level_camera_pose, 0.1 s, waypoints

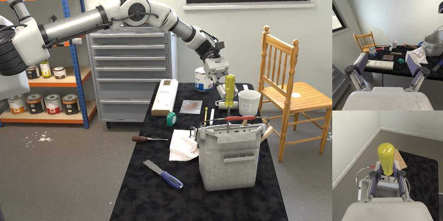R 179 471 1007, 26 45 -86, -96 1 -28, 28. L -417 433 1616, 99 7 10, 9 16 -98, 96. Camera 890, -2 47 88, 100 4 0
R545618502526545414404501472028 L396608654599507510509516402096

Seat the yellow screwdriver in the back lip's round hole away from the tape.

R545619502525545415404502472000
